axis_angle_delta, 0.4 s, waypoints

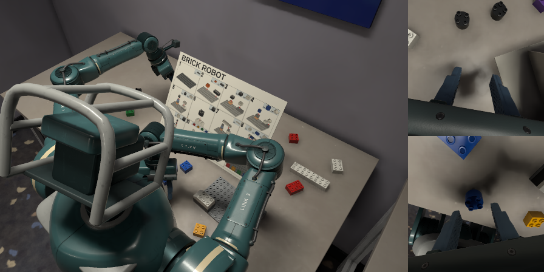R 205 80 54, -22 -20 -96, 66 -75 0, 46. L 599 390 93, 35 -22 -91, -51 -86 1, 45. Base. Camera -72 -341 856, 50 44 -74, 64 -76 -2

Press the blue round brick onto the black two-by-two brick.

right position: 0.0 0.0 -0.1
left position: 12.0 -1.9 -4.3; rotation: -0.16 -0.43 0.89 15.3
base: 0.0 0.0 0.0
